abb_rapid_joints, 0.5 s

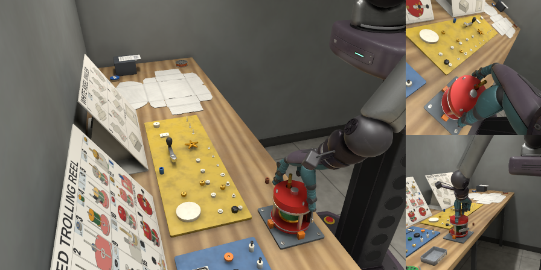R joints -82 73 -29 99 -2 35 137, 351 248 105, 7 2 -100, 38 -93 1, 93, tips 14 -8 124, 23 100 126, 6 100 126, -10 43 56, -22 41 51. Torso joints 878. Base. Camera 629 773 614, -11 -84 -53, -99 15 -3
MoveAbsJ [-81.6,72.8,-28.9,99.4,-1.8,35.3,136.9], vmax, fine, tool0;
g_MoveTo 93.3;
Set_thumb [14.1,-8.4,124.1];
Set_index [23.3,100.3,126.1];
Set_middle [6.4,99.6,125.6];
Set_ring [-9.7,42.8,55.8];
Set_little [-22.0,41.3,50.8];
Set_torso [877.9];
Set_base [0.0,0.0,0.0];

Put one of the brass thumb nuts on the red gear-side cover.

MoveAbsJ [-81.7,72.8,-28.9,99.4,-1.9,35.4,136.9], vmax, fine, tool0;
g_MoveTo 96.0;
Set_thumb [15.0,-11.9,123.5];
Set_index [23.4,104.4,125.1];
Set_middle [6.4,106.3,125.8];
Set_ring [-9.7,40.4,61.6];
Set_little [-21.0,39.1,56.0];
Set_base [0.0,-0.1,0.0];
